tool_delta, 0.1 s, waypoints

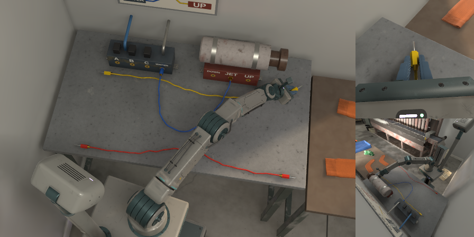R 499 1854 959, 70 61 37, 47 0 -88, 16. Base. Camera 2743, -1 91 41, 100 1 0

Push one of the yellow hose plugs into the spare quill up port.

R522502469507500494485 B500500500
